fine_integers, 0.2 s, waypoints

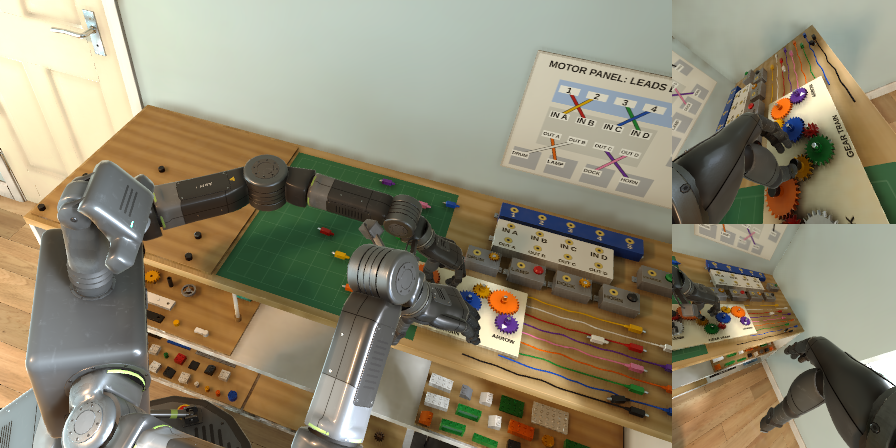R 566 -217 323, 0 0 -100, 100 0 0, 96, tips 15 -12 123, 21 106 124, 4 106 125, -13 107 122, -28 104 102. L 749 46 64, 5 -2 -100, -94 34 -5, 23, tips 15 -26 125, 24 -65 125, 6 -65 125, -10 -40 66, -21 -39 59. Base. Camera 267 -630 1058, 21 66 -72, 96 -27 4
56553,-21708,32328,-22194,-22175,22,9600,1493,-1203,12306,2112,10565,12424,394,10633,12532,-1255,10668,12163,-2815,10436,10223,74908,4581,6363,-17810,25524,-621,2319,1488,-2646,12526,2355,-6465,12504,626,-6466,12538,-963,-4035,6569,-2108,-3896,5947,0,0,0

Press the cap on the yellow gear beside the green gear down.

56442,-21707,32386,-22209,-22188,4,9600,1492,-1201,12307,2112,10562,12425,393,10631,12533,-1256,10666,12164,-2815,10434,10224,74013,4858,5552,-17860,25587,-379,2365,1488,-2746,12426,2351,-6413,12500,621,-6428,12535,-967,-4042,6528,-2086,-3888,5949,5,-22,2
